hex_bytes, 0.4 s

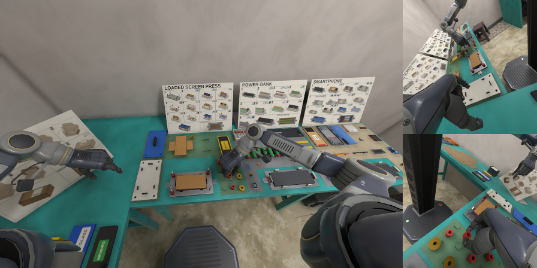R 132 600 265, 6 99 -16, -92 0 -38, 5, tips 15 32 124, 16 60 125, 6 44 69, -10 41 61, -21 40 55. L -367 497 223, 0 100 0, -97 0 -26, 54, tips 15 0 124, 15 -94 125, 6 -44 74, -10 -40 66, -21 -40 59. Base. Camera 667, 0 76 65, 100 0 0

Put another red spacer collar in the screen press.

89DB9E6AD800800800FFF80B8457F18087B37E98018037D18028117CE7F98137DC8008008008008008006F1800800800800800800800800800800800800800800800800800800
